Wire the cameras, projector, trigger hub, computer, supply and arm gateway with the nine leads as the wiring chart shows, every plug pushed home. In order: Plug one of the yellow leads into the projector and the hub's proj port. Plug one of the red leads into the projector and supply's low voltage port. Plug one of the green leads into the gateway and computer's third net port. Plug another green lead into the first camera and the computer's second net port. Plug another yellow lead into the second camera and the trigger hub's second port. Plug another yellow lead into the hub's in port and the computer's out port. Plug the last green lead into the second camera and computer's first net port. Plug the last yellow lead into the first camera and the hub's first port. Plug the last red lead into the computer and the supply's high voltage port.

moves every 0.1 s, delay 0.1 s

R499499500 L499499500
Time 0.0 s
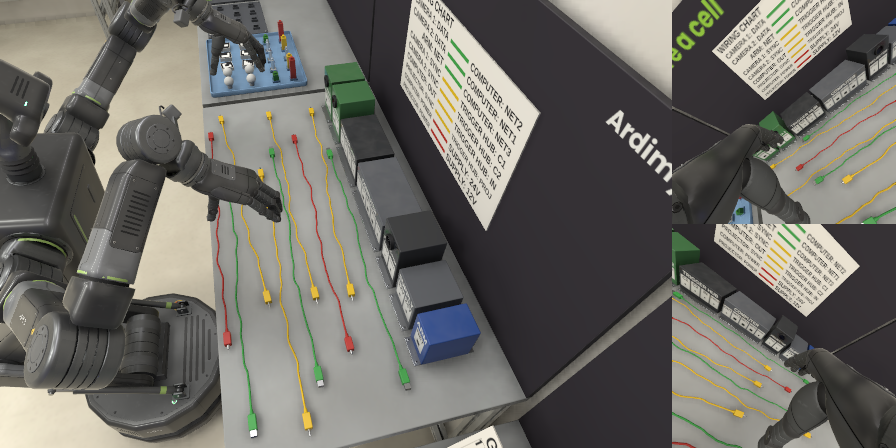C551 R454649379500600500598500518096t515488623i521606624m504606625r487607622l472604602e409636307 L438642490500600500402500482096t515512623i521394624m504394625r487393622l472396602e364636530

Lm500502500
Li498500500m500519499r500511501l500502501
R499499499 Li496500500m500544485r500542494l502524507
Li495500500m501556462r502564467l506554496
Lm502542456r503552448l507562468
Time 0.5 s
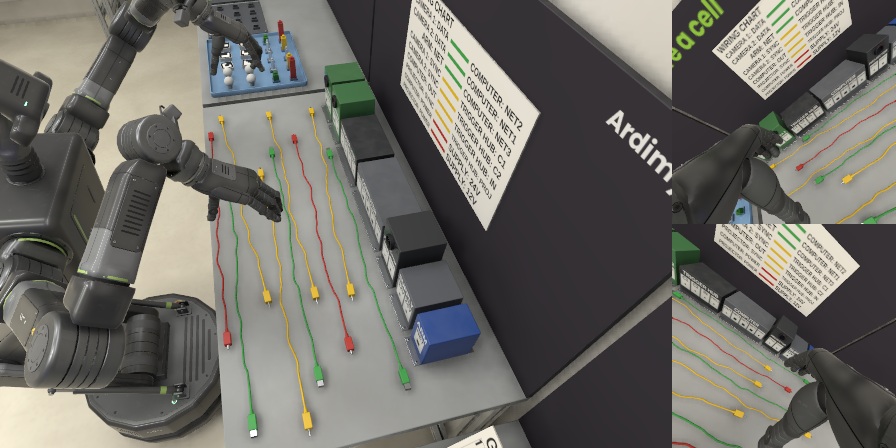C551 R454649379500600500598500518096t515488623i521606624m504606625r487607622l472604602e409636307 L438642490500600500402500482087t515512623i518395624m504427618r487421620l473410608e364636530

Li498500500m502519468r502524453l504539454
Lm501504487l502512463
Lm501501494r500500493l500499483
Lm500500495r500500498
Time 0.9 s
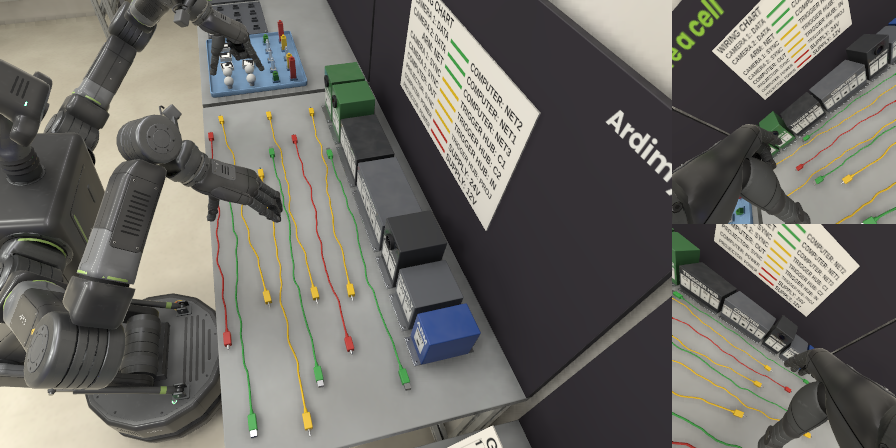C551 R454649379500600500598500518096t515488623i521606624m504606625r487607622l472604602e409636307 L438642490500600500402500482072t515512623i516395624m506456579r490460568l478461563e364636530

Rm500498500 Lr500500498
Ri498500500m500481499r500489501l500498501 Ll501500499
Ri496500500m500456485r500458494l502476507
Ri495500500m502444462r502436467l506446496
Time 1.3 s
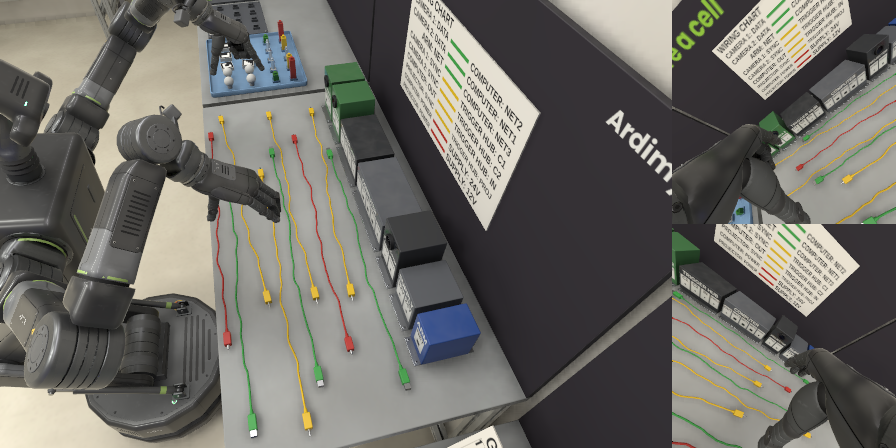C551 R454649379500600500598500518096t515488623i520606624m504595625r487600622l472603603e409636307 L438642490500600500402500482072t515512623i516395624m506456574r490460566l479461560e364636530

Rm502458456r503448447l507438468
Ri498500500m502481468r502475456l504461454
Rl502488462
Rm500499494l500500484
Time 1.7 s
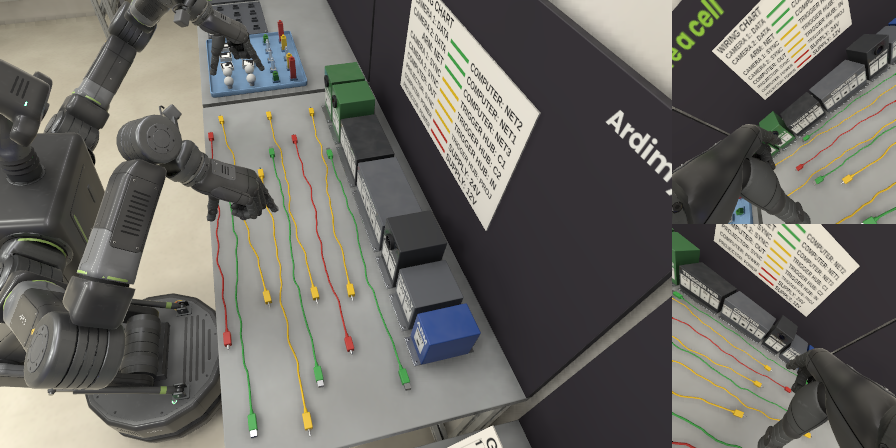C551 R454649379500600500598500518071t515488623i516604624m506544580r490539572l478538570e409636307 L438642490500600500402500482072t515512623i516395624m506456574r490460566l479461560e364636530

Rm500500495r500501495l501500495
R499499500
R499500502501500500500
R498502505503501502500l500501499
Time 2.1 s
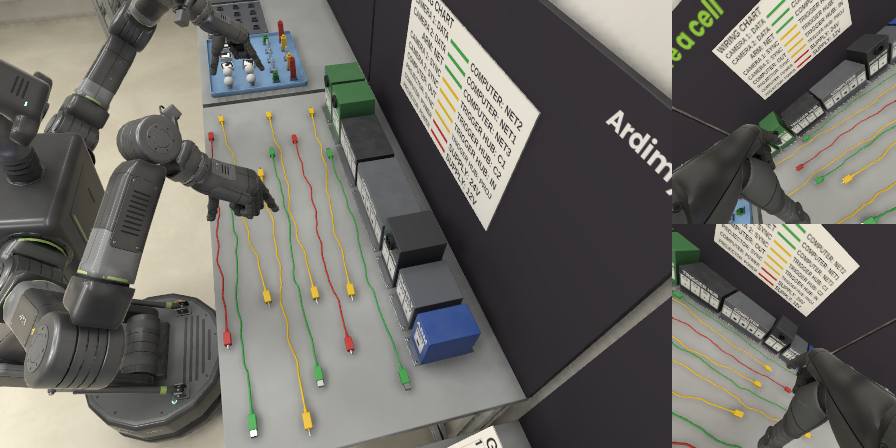C551 R454649379500600500598500518072t515488623i516605624m506543574r490540567l479538560e409636307 L438642490500600500402500482072t515512623i516395624m506456574r490460566l479461560e364636530

R498504509505501503500
R497505513508502505500
R497507517510502506500e503502502
R496509521512503508500e503502502
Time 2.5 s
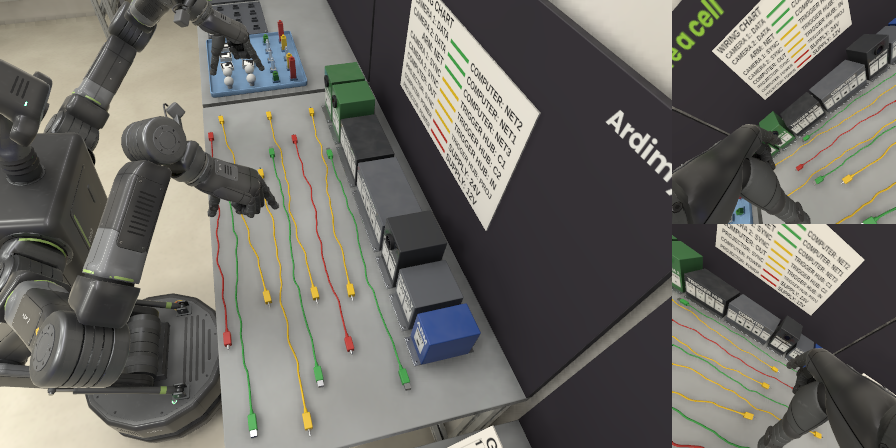C551 R453651383495600507599504516072t515488623i516605624m506543574r490540566l479539560e410637308 L438642490500600500402500482072t515512623i516395624m506456574r490460566l479461560e364636530

R495510525514504510500e504503503
R493511528517506512500e506506504
R493510531519507514500e506506504
R492510534520508517500e507506505
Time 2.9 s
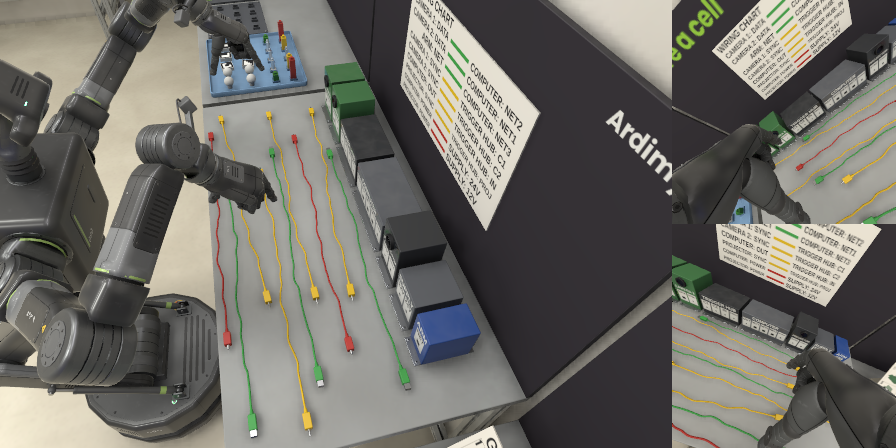C551 R451655394483595527598514512072t515488623i516605624m506543574r490540566l479539560e412638309 L438642490500600500402500482072t515512623i516395624m506456574r490460566l479461560e364636530

R490509536521510520500e508507506
R489509538522512523500e510509508
R489507539523513526500e510510508
R490505540524515530500e510512507
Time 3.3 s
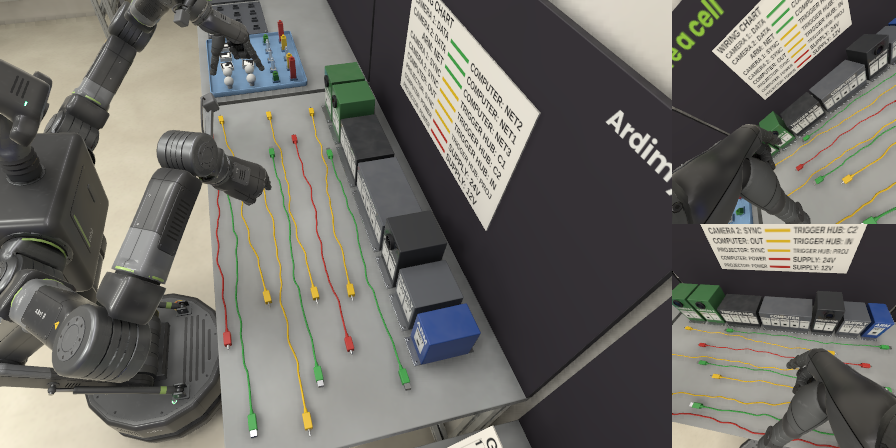C551 R447658409465576554592538506072t515488623i516605624m506543574r490540566l479539560e415641311 L438642490500600500402500482072t515512623i516395624m506456574r490460566l479461560e364636530

R491502540524517534500e510513507 L499499499
R493500539524519538500e510514507
R495498537523521541500e510514508
R499497536522523545500e510514509
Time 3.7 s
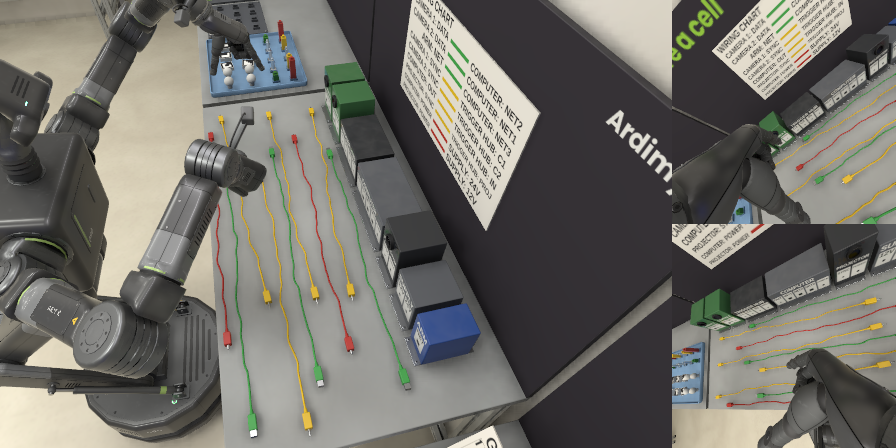C551 R444657426455536582568574505072t515488623i516605624m506543574r490540566l479539560e419645315 L438642490500600500402500482072t515512623i516395624m506456574r490460566l479461560e364636530

R503496534522524549500e510514510
R509494531522525554500e510516509
R514490526522525558500e509519507
R520481518525526563500e507520503
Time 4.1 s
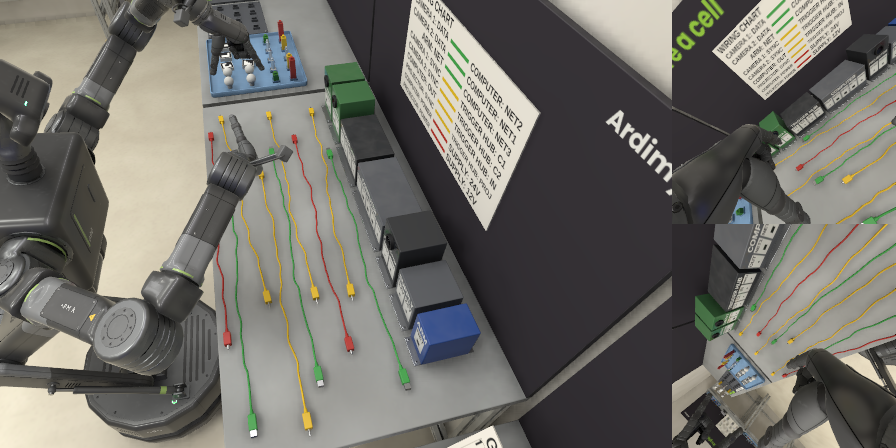C551 R447654439477486596512598517072t515488623i516605624m506543574r490540566l479539560e422650318 L438642490500600500402500482072t515512623i516395624m506456574r490460566l479461560e364636530

R526468507529526566500e503518497
R530455491533524564500e498517488
R532445474535522560500e494516482
R533444459536521556500e490512477
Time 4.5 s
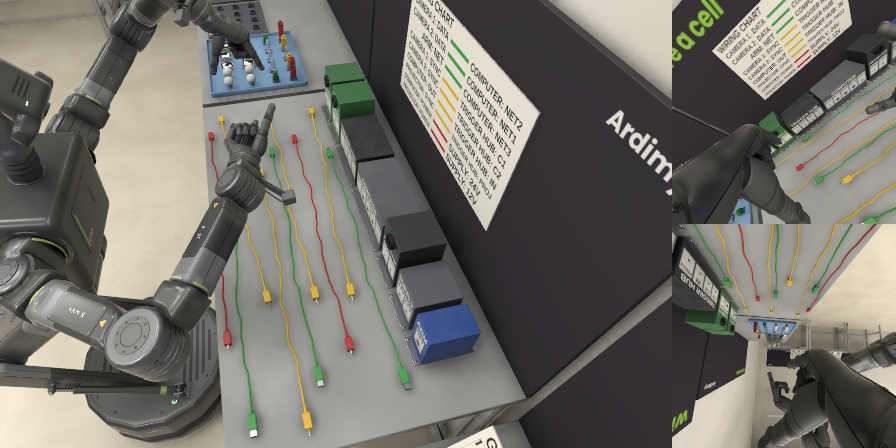C551 R459640441535455582450565557072t515488623i516606624m506543574r490540566l479539560e424656317 L438642490500600500402500483072t515512623i516395624m506456574r490460566l479461560e364636530

R533449449535519554500
R533461443534518553500
R530474440533517554500
R526489439531515554500e485511477
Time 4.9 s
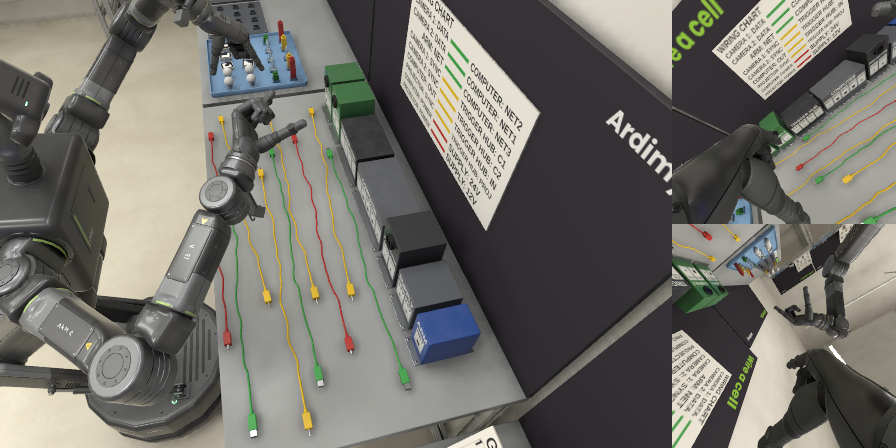C551 R474624421582470549447491584072t515488623i516606624m506543574r490540566l479539560e419660309 L438642490500600500402500482072t515512623i516395624m506456574r490460566l479461560e364636530

R519502442529514554500e485512478
R513513447527513555500
R508520456525513556500
R505522467523514556500
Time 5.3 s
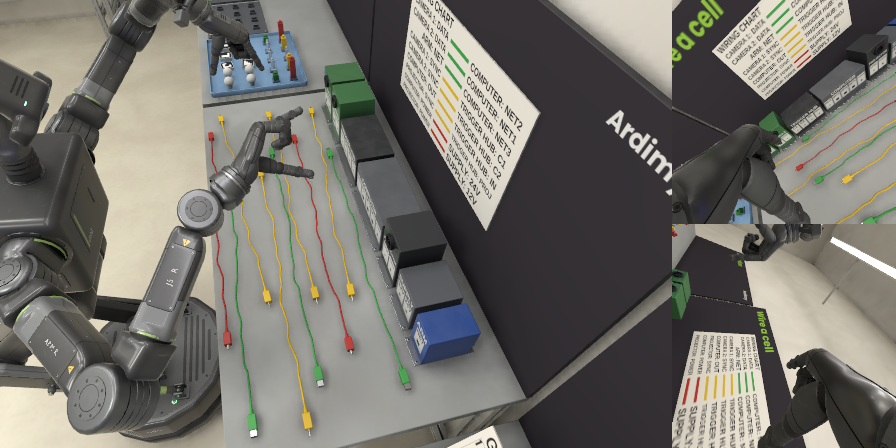C551 R482628399593521530490435576072t515488623i516606624m506543574r490540566l479539560e413663300 L438642490500600500402500482072t515512623i516395624m506456574r490460566l479461560e364636530

R504522478519516555500e499481502
R502518486514518551500e504471511
R499515489508520546500e504464517
R493510488502522540500e503460519
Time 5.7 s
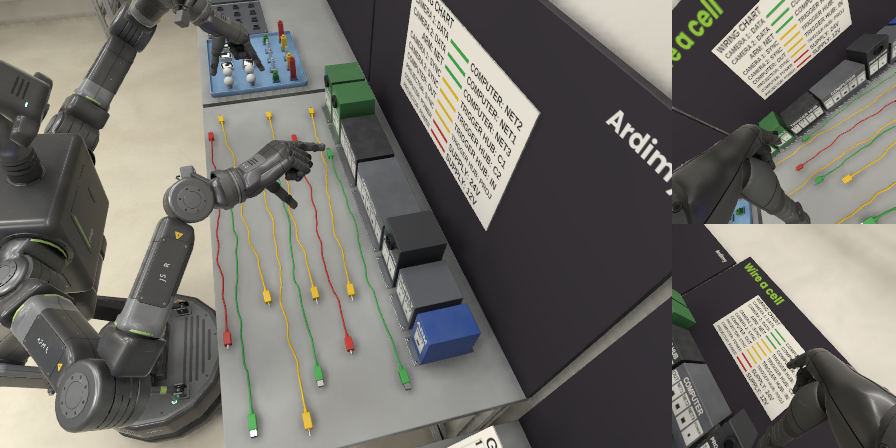C551 R483638390565572524552434554072t515488623i516606624m506543574r490540566l479539560e412657300 L438642490500600500402500482072t515512623i516395624m506456574r490460566l479461560e364636530

R488509483497523535500e500460519
R483502479493524531500e496457519
R477499476491524528500e493458519
R472494475490524526500e491459520
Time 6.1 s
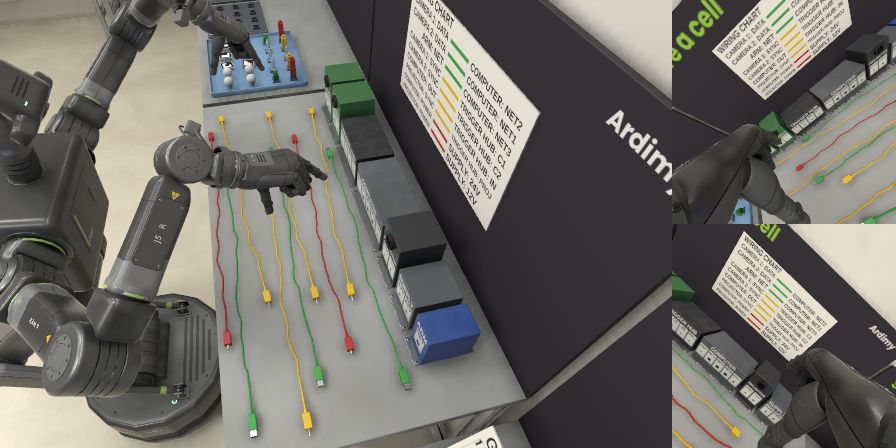C551 R477642383531595507589469534072t515488623i516606624m506543574r490540566l479539560e412642306 L438642490500600500402500482072t515512623i516395624m506456574r490460566l479461560e364636530

R468491477488524523500e490461522
R469493485485523520500e492462529
R477500500480518515500e497466537
R490511516478510508500e504474544
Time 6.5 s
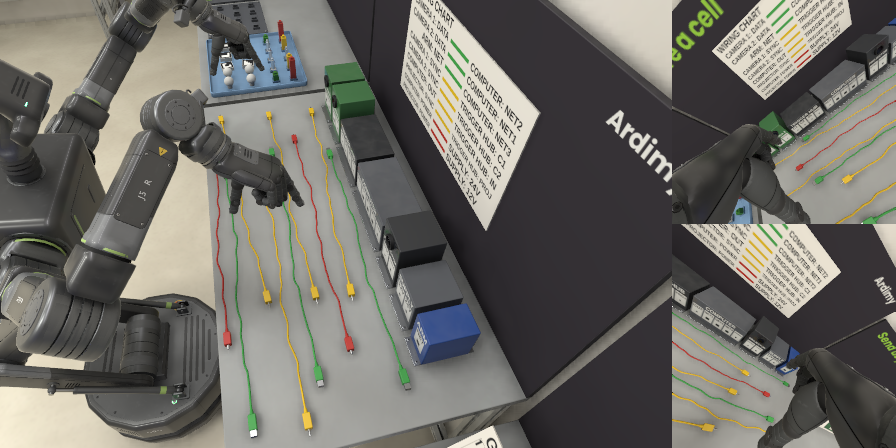C551 R465640375501599487600500506072t515488623i516606624m506543574r490540566l479539560e408628314 L438642490500600500402500482072t515512623i516395624m506456574r490460566l479461560e364636530

R502519527478503503500e510483546 L499499500
R508524531479499499500e512492544
R509524531481496498500e511495542
R507524528482495497500e509498539
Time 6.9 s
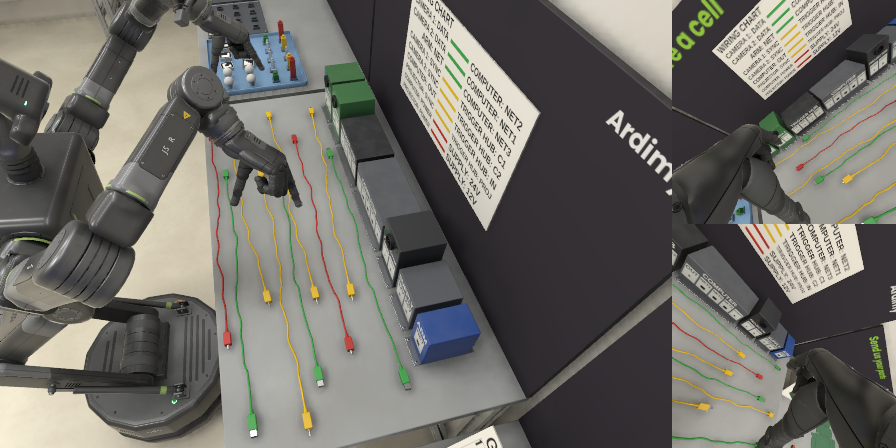C551 R465647384496591460600504501072t515488623i516606624m506543574r490540566l479539560e411620330 L438642490500600500402500482072t515512623i516395624m506456574r490460566l479461560e364636530

R505521525484495497500e507499535
R503519522486496497500e506500532
R503517520488496498500e505501529
R502515517489496498500
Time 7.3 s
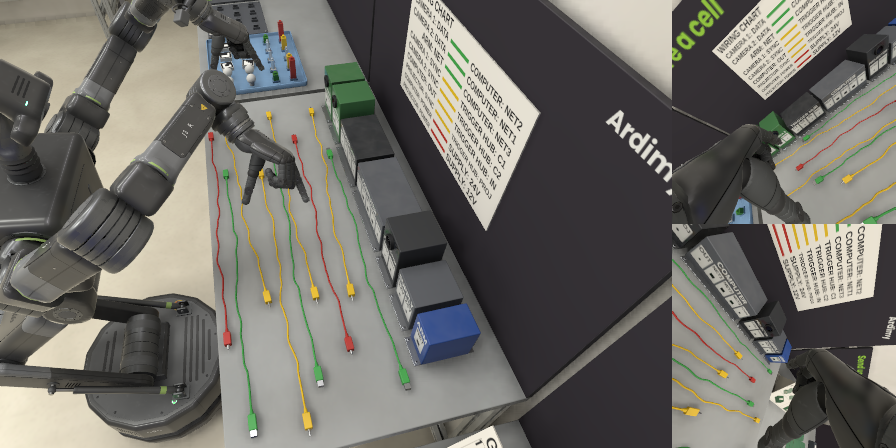C551 R468655393502581442600502506072t515488623i516606624m506543574r490540566l479539560e414619344 L437642490500600500402500483072t515512623i516395624m506456574r490460566l479461560e364636530

R502513514490496498500
R501510512492497498500
R500508509494498498500
R499506506496498499500
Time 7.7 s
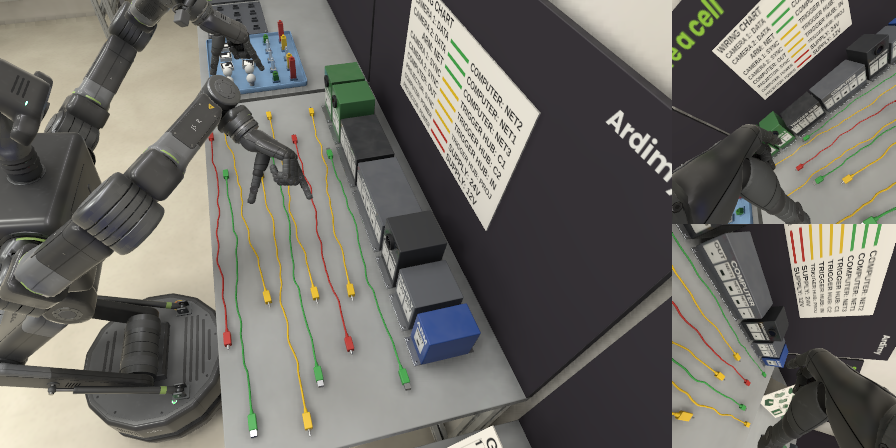C551 R469659399506573432599501510072t515488623i516606624m506543574r490540566l479539560e415620353 L438642490500600500402500482072t515512623i516395624m506456574r490460566l479461560e364636530

R499504504497499499500
hold
hold
hold
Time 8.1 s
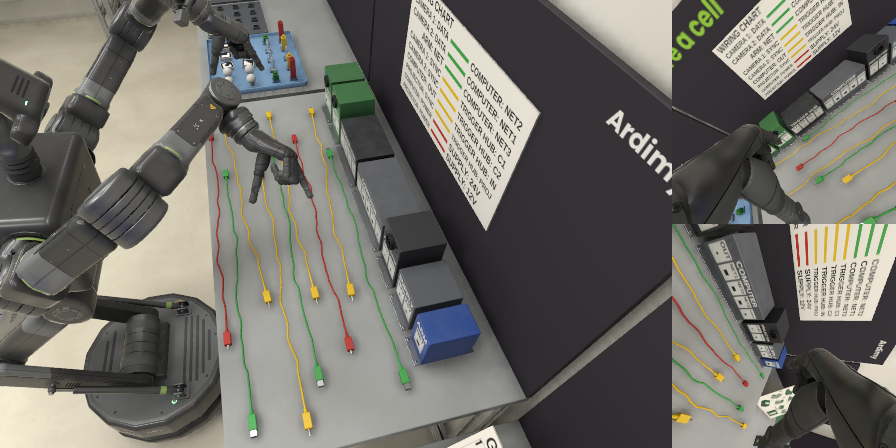C551 R469661400508571430599500511072t515488623i516606624m506543574r490540566l479539560e416621356 L438642490500600500402500482072t515512623i516395624m506456574r490460566l479461560e364636530

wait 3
R498498498
hold
hold
R499499498
hold
hold
B504494501
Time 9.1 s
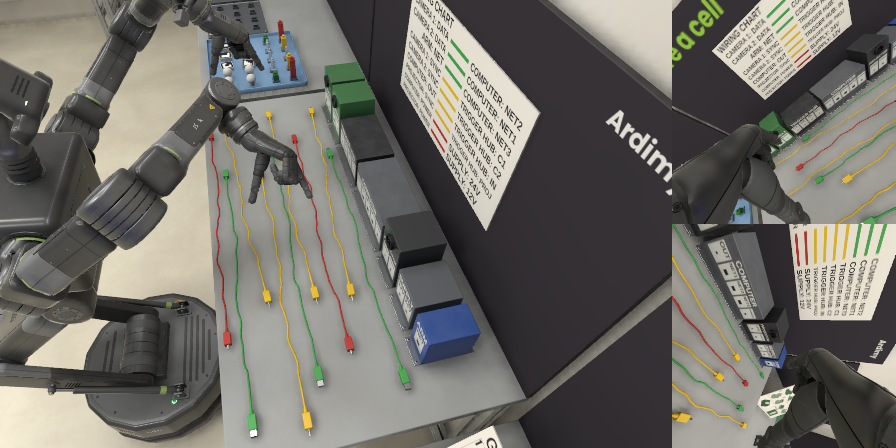C551 R469661400508571430599500511072t515488623i516606624m506543574r490540566l479539560e416621356 L438642490500600500402500482072t515512623i516395624m506456574r490460566l479461560e364636530

B511482504
B519467507
B525456509
B529450510
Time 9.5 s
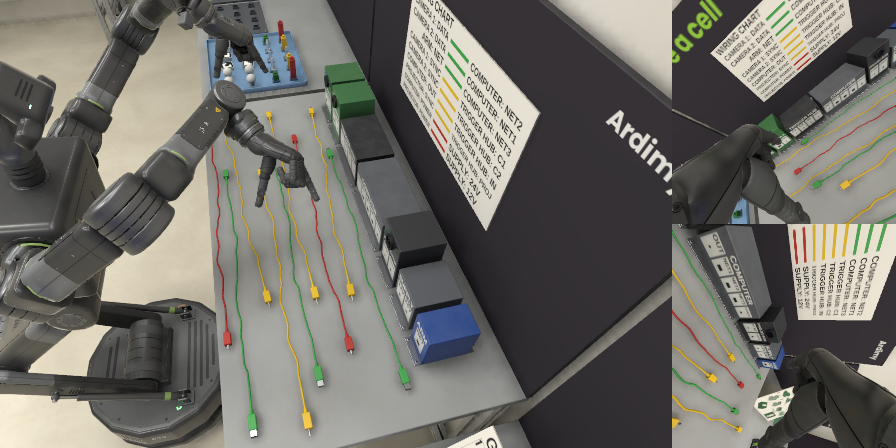C551 R475660395509570429599500513072t515488623i516606624m506543574r490540566l479539560e421621351 L442642484500600499402500481072t515512623i516395624m506456574r490460566l479461560e368636524

B530449511
B527455510
B521464508
B513477505
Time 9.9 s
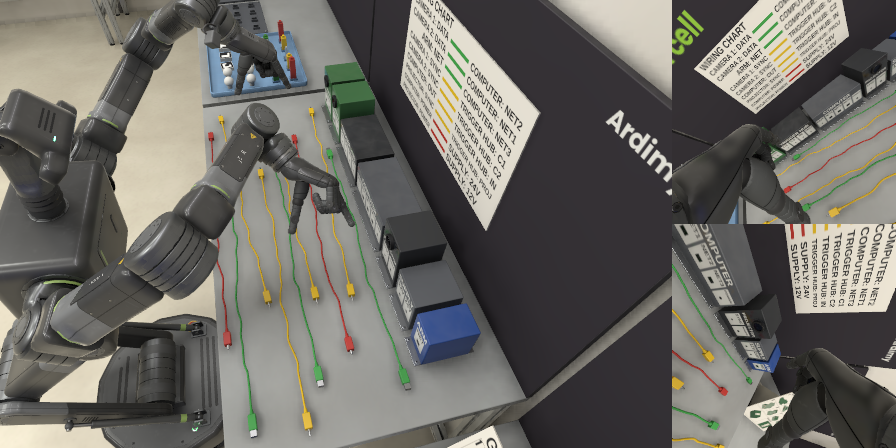C551 R492661380510571430599501515072t515488623i516606624m506543574r490540566l479539560e438621336 L457642468499600500402499478072t515512623i516395624m506456574r490460566l479461560e379636508

B505490502
hold
hold
hold
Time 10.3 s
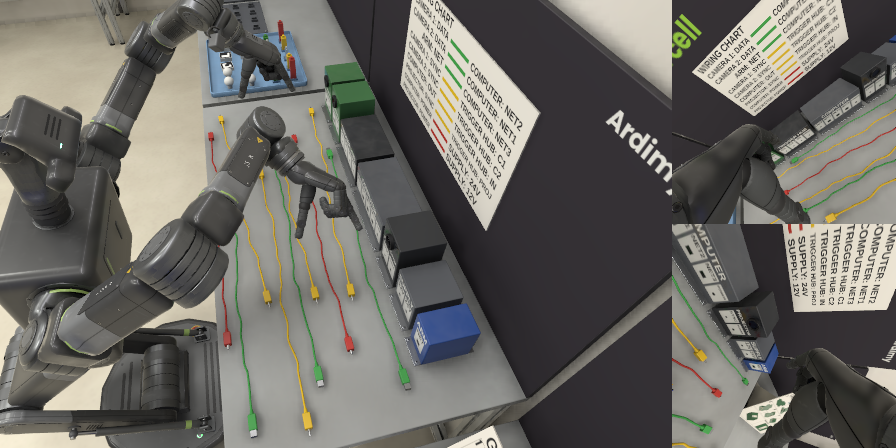C551 R493660378511571430599500516072t515488623i516606624m506543574r490540566l479539560e443621332 L458642466500600500403500478072t515512623i516395624m506456574r490460566l479461560e382636503

hold
hold
hold
hold
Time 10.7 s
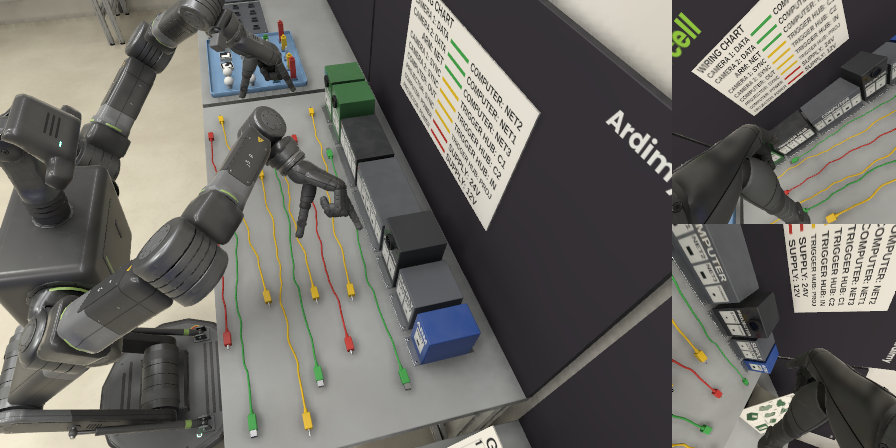C551 R494661378511571430599500516072t515488623i516606624m506543574r490540566l479539560e443621332 L459642466500600500402500478072t515512623i516395624m506456574r490460566l479461560e383636503

hold
hold
hold
R500500498 L500500500
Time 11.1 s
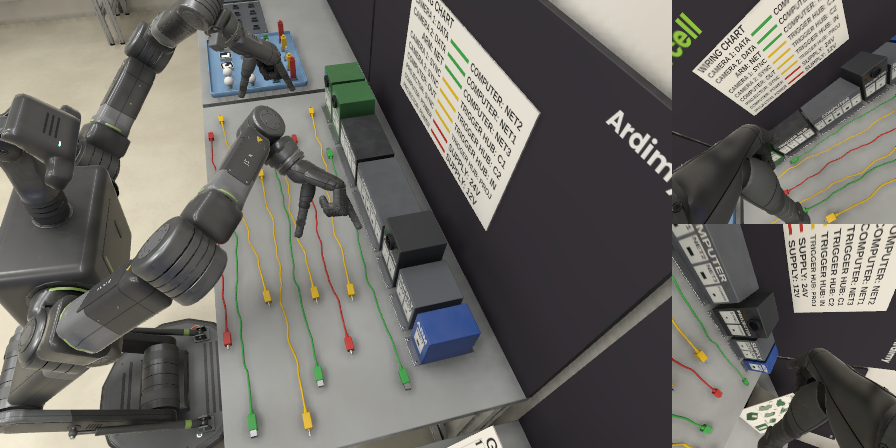C551 R494661378511571430599500516072t515488623i516606624m506543574r490540566l479539560e443621332 L458642467500600500403500478072t515512623i516395624m506456574r490460566l479461560e382636503

R501503498t500506501i500495501 L501506507502500500500t500494501i500505501
R502508499t500511501i500489501 L503513517504500500500t500489501i500511501
R503513500t500511501i500489501 L506522529506501501500t500489501i500511501
R504517501t500513500i500488500 L508528538507501501500t500487500i500512500
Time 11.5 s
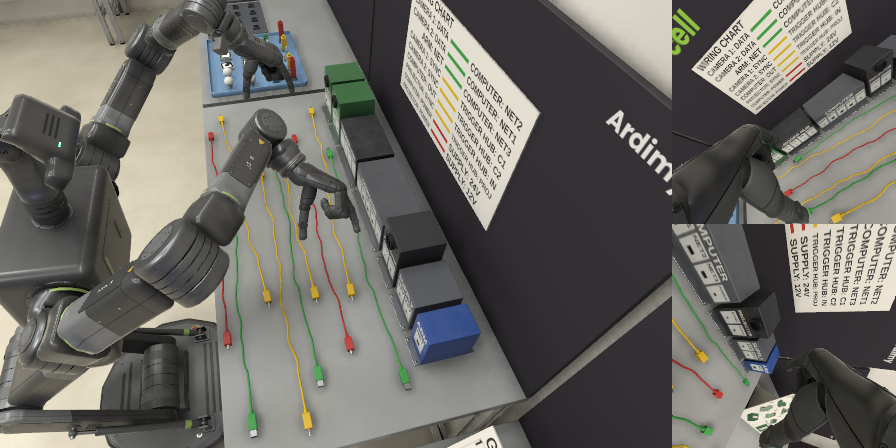C551 R494663378511571430599500516060t515496624i516597625m506543574r490540566l479539560e443622332 L459646471500600503402500478060t515504624i516403625m506456574r490460566l479461560e382638504

R505520501t500513500i500487500 L508532542509501502500t500487500i500513500
R506521500t500513500i500487500 L508533544510501501500t500487500i500513500
R506520499t500513500i500487500 L508533544510501501500t500487500i500513500e488517510
R506520499t500512500i500488500 L508532545510501501500t500488500i500512500
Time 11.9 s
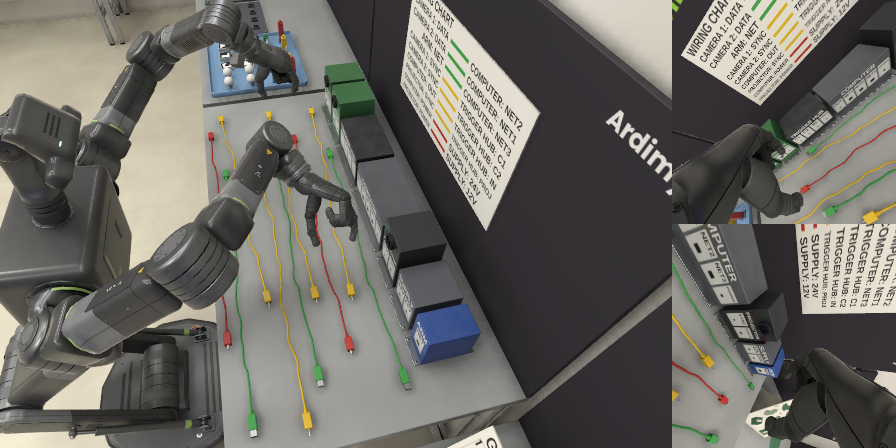C551 R497671379511571430599500516037t515511624i516582625m506543574r490540566l479539560e446625333 L463658488498599514402501480037t515489624i516418625m506456574r490460566l479461560e379645508

R506521500t500510500i500488500 L508532545510501501500t500490500i500512500
R506522501t500509500i500489500 L509532545510502501500t500491500i500511500
R506522500t500509500i499496500e505509505 L509533546511502501500t500491500i500504500
R507521500t500503500i499496500 L509532546511501501500t500497500i499504500
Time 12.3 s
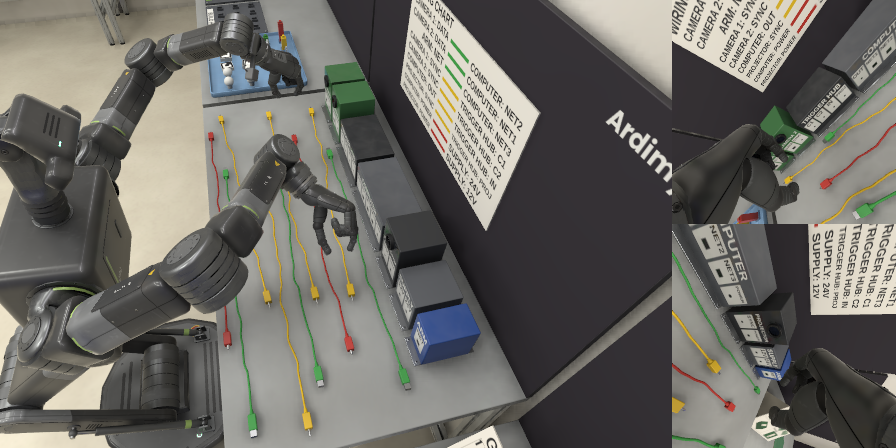C551 R499679380511571430599500516017t515523624i516568625m506543574r490540566l479539560e449629334 L466671506496596526402501482017t515477624i516432625m506457574r490460566l479461560e375651511

R506521500t500503500 L508532546512501501500t500497500
R506523500i500497499 L508531545512501501500i500502500
R506524500t500508498i501491498m500500498r500500498l500500498 L508533545513502502500t500492498i501508498m500500499r500499499l500500498
R507524500t500501500i500499500m500500501r500500499l501500500 L509533544513502502500t500499500i500501500m500500501r500499500l500500499e500510503
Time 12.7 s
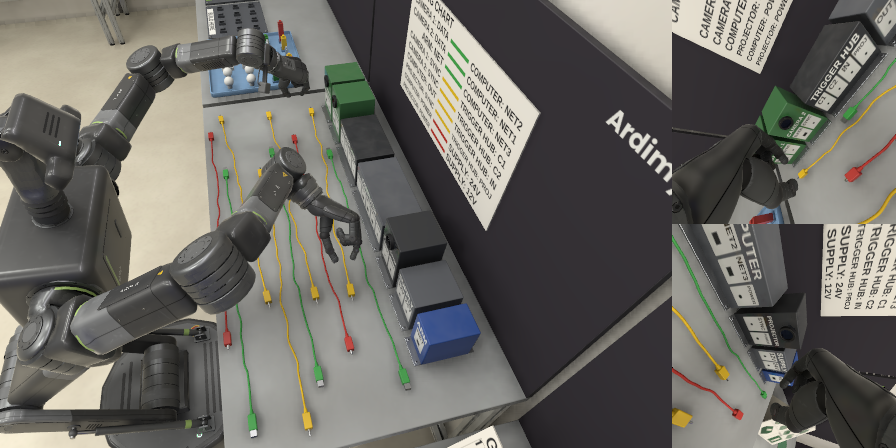C551 R502688380511571430599500516012t515527624i515565625m506543574r490540566l479539560e451633335 L469683524495591541401502483013t515473624i515434625m506457574r490460566l479461560e373657513

R506525500t501506498i501495499m500500499l500500499 L509534544514502502500t500494499i500506499m500500499r500500499e501508501
R506527500t500498501i500504501m500500501r500500501l500500501 L509534543516502501500t500502501i499497501m500500501r500500501l500500501
R505529500 L509535540518502502500
R505529500i499503501e505515507 L510536536518502502500
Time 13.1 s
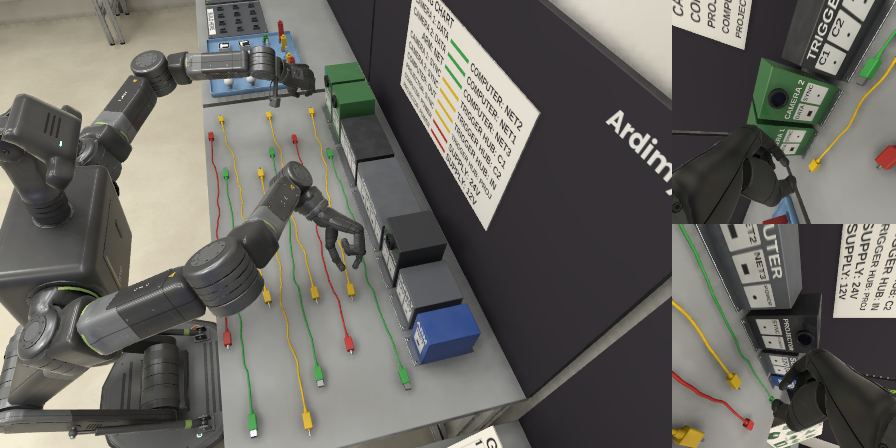C551 R505698381511571430599500516007t515531624i516562625m506543573r490540566l478539559e453639337 L473696542493582557401501486007t515469624i515438625m506457574r490460566l479461559e374660513

R503528499e504513506 L510533527515502501500
R502525499 L508528517510502500500
R500516499 L505516507
hold
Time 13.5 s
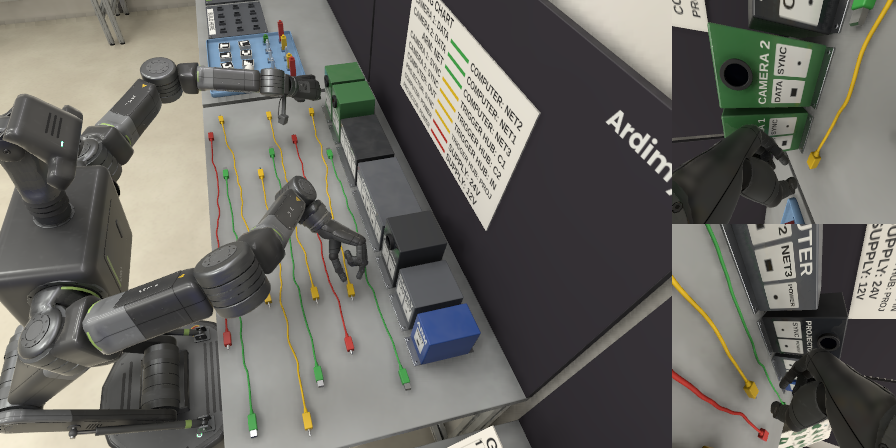C551 R506708381511571430599500516010t515529624i515564625m506543574r490540566l478539559e455644339 L477708553493571570401501489010t515471624i515436625m506457575r490460566l478461560e377665513

hold
L499498498500500500500
hold
R499503498 L500503499
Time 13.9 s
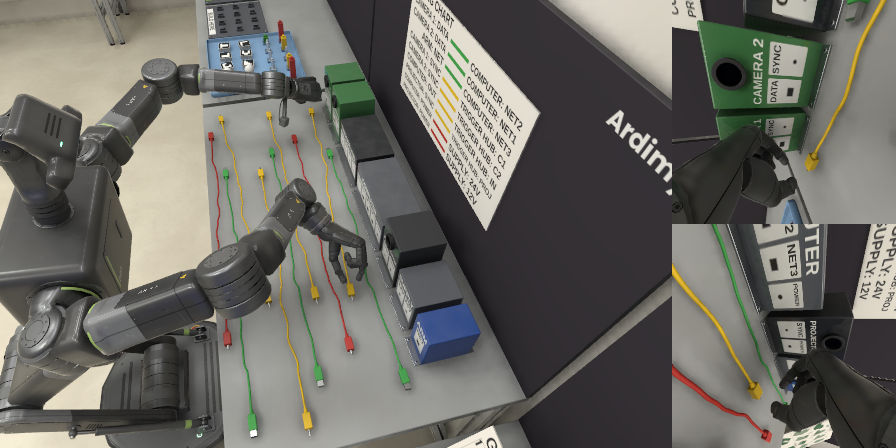C551 R506709381511571430599500516010t515529624i515564625m506543574r490540566l478539559e455645339 L477709553493571570401502489010t515471624i515436625m506457575r490460566l478461560e378666513

R499511498 L503510499
R499518497500499500500 L504517499
R499522498 L504521499
R499520498e505518500 L502519499
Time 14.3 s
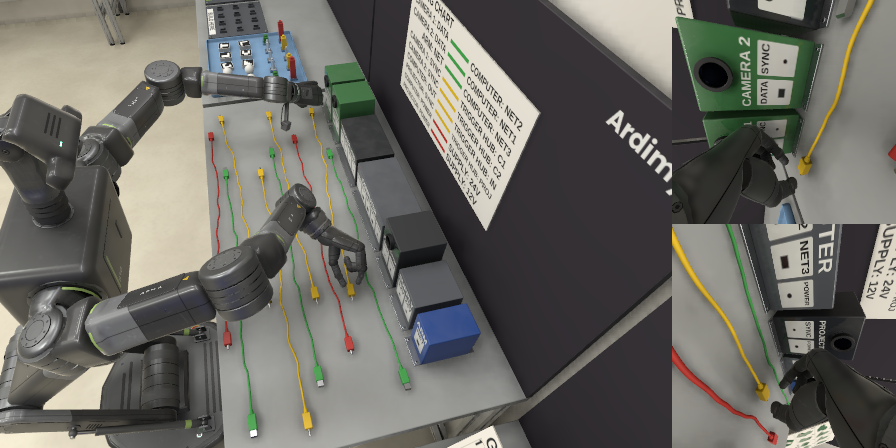C551 R506714380512571430599500517010t515529624i515564625m506543574r490540566l478539559e456648339 L478714553493571570401501489010t515471624i515436625m506457575r490460566l478461560e380667512

R498516499e505519499 L500516499
R499510498501500499500 L499510498
L499504498500501500500
R499501499
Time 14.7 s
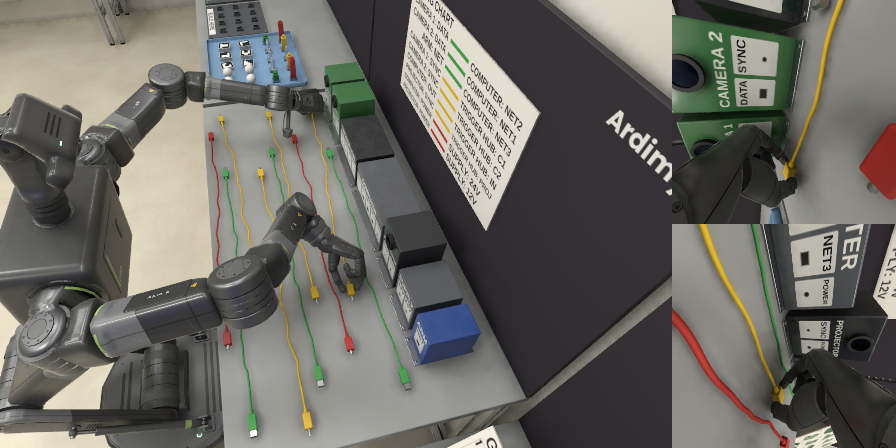C551 R506720380512571431599500517010t515529624i515564625m506543574r490540566l478539559e458653339 L479720553493571570401502489010t515471624i515436625m506457575r490460566l478461560e381669512

hold
hold
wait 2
L499497498
hold
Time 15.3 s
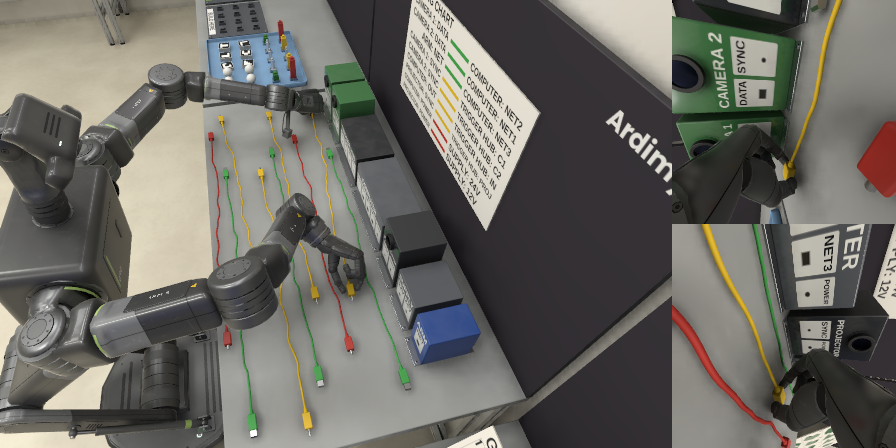C551 R506720380512571431599499517010t515529624i515564625m506543574r490540566l478539559e458654338 L479720553494571570401501490010t515471624i515436625m506457575r490460566l478461560e381669512

L498497498
hold
hold
hold
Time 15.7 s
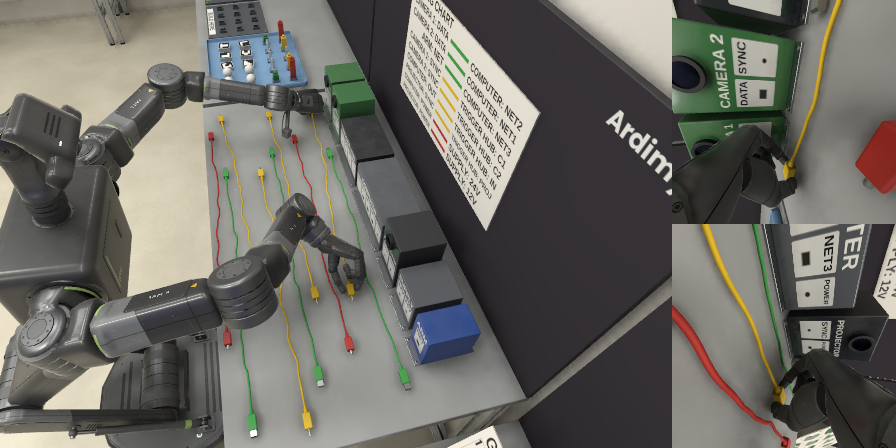C551 R506720381512571431599499517010t515529625i515564625m506543574r490540566l478539559e458654338 L478720553494571570401501490010t515471624i515436625m506457575r490460566l478461560e380669512

Rt500506500i500495500 Lt500494500i501505500
hold
Rt500506500i500495500 Lt500494500i501505500
Rt500501500i500498500 Lt500498499i500502499
Rt501507498i501493498r500500499 Lt501492497i501509497m500500498r500500498l501500499
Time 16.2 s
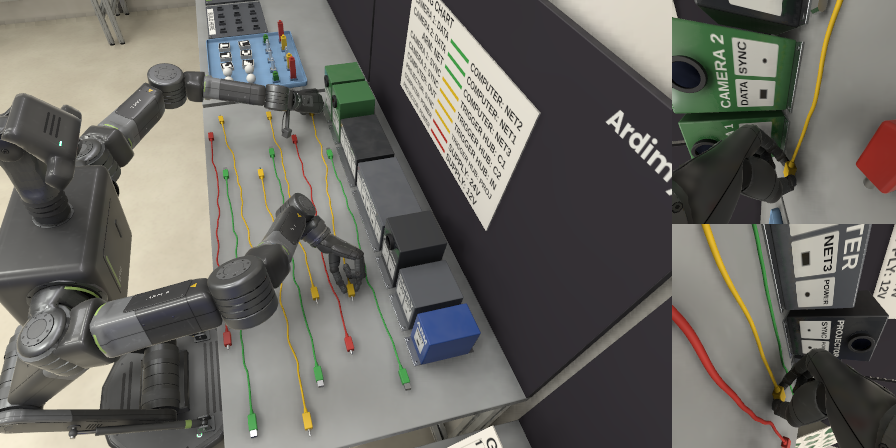C551 R506720381512571431599499517005t515533625i515561626m506543574r490540566l478539559e458654338 L478720553494571570401501490005t515467625i516439626m506457575r490460566l478461560e380669512

Rt501513495i502487495m500500497r500500497l501500497 Lt501486495i502515495m500500497r500500497l501500497
Rt502518493i503483493 Lt502483494i503517494m500500497
Rt502517494m500500497r500500497 Lm500500497r500500497l501500497
Rt502517494i503484494m500500497r500500497l501501498 Lt502483494m500500497r500500497l501500497
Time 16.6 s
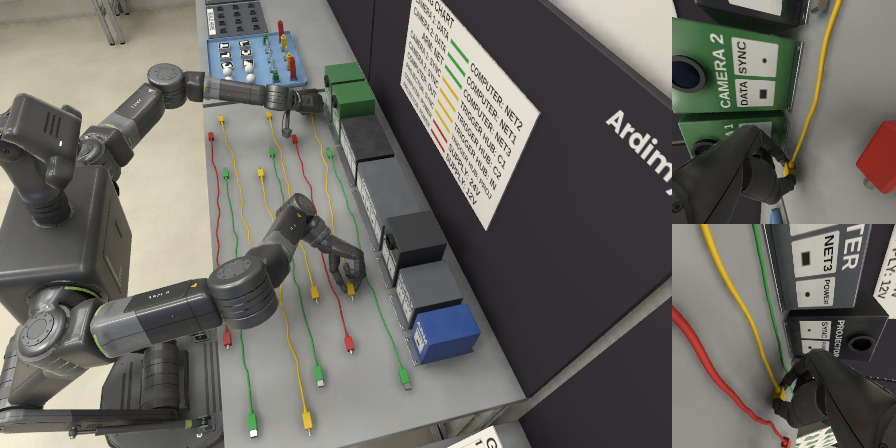C551 R506720380512571431599499517003t515534624i516559625m506543571r490540563l479539557e458654338 L478720553494571570401501490003t515466624i516441625m506456572r490460563l479461557e380669512

Rm500500497l501501498 Lm500500497
Rm500500497r500500497l500500498 Lm500500497r500500497l500500498
Rm500500497r500500497l500500498 Lm500500497l500500498
hold
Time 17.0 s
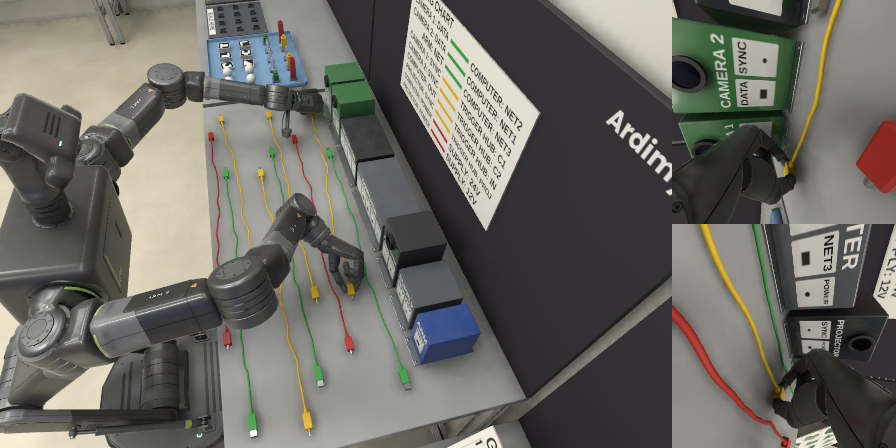C551 R506720380512571431599499517002t515534624i516559625m506544568r490540560l479540555e458654338 L478720553494571570401501490003t515466624i517441625m506456568r490460560l479461554e380669512

R499498499m500500497r500501497l500501498 L500497498m500500497r500499497l500499498
R499492499 L498491496
R499484500m500500497l500501498 L496483493
R498477501500495500500 L493476488500504500500m500499498r500499499l500499499
R496474502500489500500m500501498r500501499l500501499 L492474482500510500500
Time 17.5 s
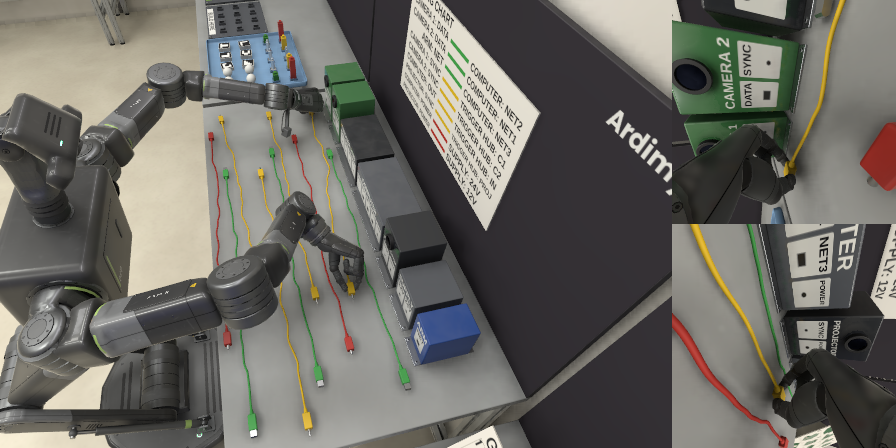C551 R506718381512571431599499517003t515534624i516559625m506544565r490541557l478541552e458652338 L478717552494571570401501490003t515466624i517441625m506456565r490459557l479460552e380669513

R495474502500483500500 L493474476500515500500
R495477502500481500500 L494476471500517500500r499499499l500499500
R495480503500480500500r499502499e496484479 L496479467500518500500
R496482503500479500500e495484478 L497482464500519500500
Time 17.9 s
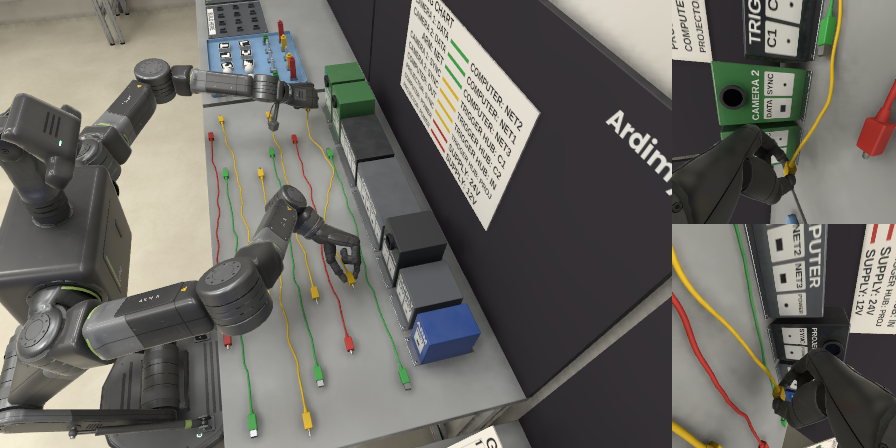C551 R505709382525571434594500535003t515534624i516559625m506545563r490541556l478542551e456646332 L476708544505571571400502506003t515466624i517441625m506455563r490458556l478459551e372667515

R496484503500479500500 L499483461500519500500e487495502
R496486503500479500500 L499486459500519501500e489495502
R497486504500479500500 L501486456500519500500
R497490503500479500500 L502490455500518500500
